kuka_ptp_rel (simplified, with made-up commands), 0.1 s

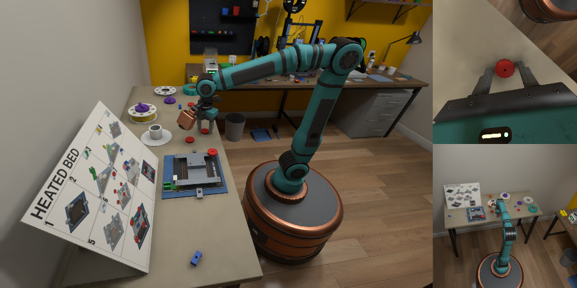R joints -11 -6 116 0 70 -57, 566 97 18, -1 0 -100, -92 38 1, 55. Camera 424 906 563, 8 -79 -61, -99 -14 6

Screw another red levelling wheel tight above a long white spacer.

GRIP(35.9)
